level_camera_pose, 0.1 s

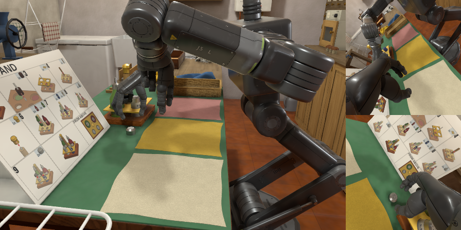R -133 315 836, 0 100 1, -94 0 -35, 46, tips 15 16 124, 24 77 126, 6 77 125, -10 40 66, -22 39 59. L -21 203 597, 0 100 0, -10 0 -100, 37, tips 15 -20 124, 24 -72 125, 6 -72 125, -10 -40 66, -22 -39 60. Base. Camera 385, 0 36 93, 100 0 0
R467579459500600501406500465046t500500500i500500500m500500500r500500500l500500500 L495551399500600500490500400037t500500500i500500500m500500500r500500500l500500500 B500500500

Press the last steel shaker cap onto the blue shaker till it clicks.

R465581458500600500407500463046r500501500l501501499 L495551398501600500485500401038l501499499
